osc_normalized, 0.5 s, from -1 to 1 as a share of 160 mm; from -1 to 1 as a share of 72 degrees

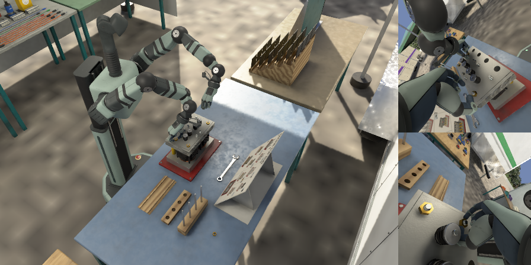R 420 -133 196, 0 0 -100, -64 -77 0, 10, tips 14 23 90, 15 56 91, 6 37 54, -8 34 49. L 523 70 281, 0 0 -100, 21 98 0, 15, tips 14 -20 91, 14 -58 91, 5 -37 63, -8 -34 55. Base. Camera 885 -1115 1428, -22 64 -74, 95 31 -1

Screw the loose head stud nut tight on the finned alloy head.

[-0.004, -0.002, -0.001, 0.000, 0.004, 0.813, 0.73, 0.000, 0.000, 0.000, 0.000, 0.000, 0.000, -0.006, -0.001, 0.040, 0.000, -0.001, 0.031, -0.001, 0.002, 0.001, 0.000, 0.000, 0.000, 0.64, 0.000, 0.000, 0.000, 0.000, 0.000, 0.000, 0.000, 0.000, 0.000, 0.000, 0.000, 0.000, 0.000, 0.000, 0.000]
